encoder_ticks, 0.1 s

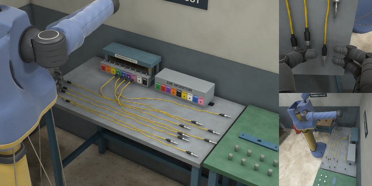R joints 91 1 -121 106 -60 -7 24, 550 147 24, -1 -1 -100, -98 18 1, 32, tips 0 -28 159, 15 26 160, -15 26 160. Torso joints 843. Base. Camera -1208 -1220 1414, 76 35 -55, 41 -91 0
3085,2054,673,3255,1363,1973,2319,32,0,-28,159,15,26,160,-15,26,160,843,0,0,2048

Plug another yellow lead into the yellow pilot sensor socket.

3083,2055,671,3255,1365,1969,2315,29,0,-25,159,15,24,160,-15,24,160,842,0,0,2048
